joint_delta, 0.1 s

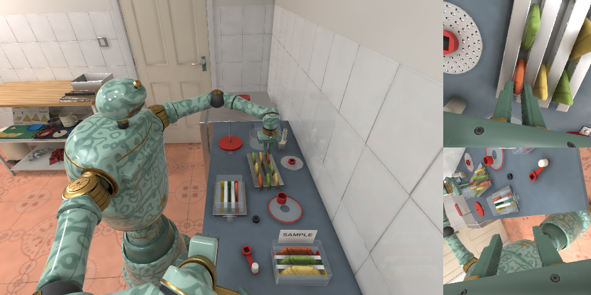R joints 106 65 -69 76 -95 130 -20, 483 -349 306, -3 71 -71, 0 -71 -71, 46. L joints 106 43 -108 65 -109 95 -82, 600 362 62, 1 0 -100, -96 -27 -1, 14. Torso joints 296. Base. Camera 574 -596 790, -18 78 -59, 98 20 -4

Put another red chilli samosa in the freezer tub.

R500501500501500500500500 L542501493505498543482497 B500500500
